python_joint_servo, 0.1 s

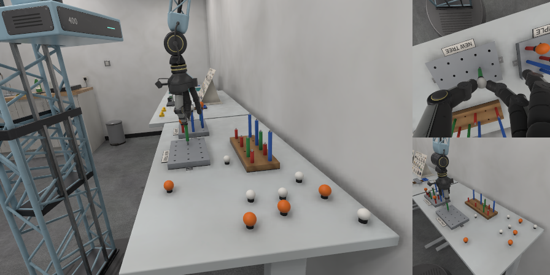R joints -19 56 6 137 9 -15 -69, 403 183 142, 1 6 -100, 11 99 7, 14, tips 0 -19 174, 30 95 176, 0 18 177, -30 95 176. Torso joints 843. Camera 635 -721 364, -16 93 -32, 99 14 -8
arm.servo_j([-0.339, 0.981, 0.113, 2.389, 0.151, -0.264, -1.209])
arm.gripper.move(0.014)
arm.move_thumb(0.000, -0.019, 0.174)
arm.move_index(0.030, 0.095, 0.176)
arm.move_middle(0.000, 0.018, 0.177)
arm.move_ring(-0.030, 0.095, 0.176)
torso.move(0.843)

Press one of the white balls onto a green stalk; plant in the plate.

arm.servo_j([-0.330, 0.997, 0.120, 2.383, 0.167, -0.274, -1.230])
arm.gripper.move(0.000)
arm.move_thumb(0.000, 0.016, 0.154)
arm.move_middle(0.000, -0.035, 0.140)
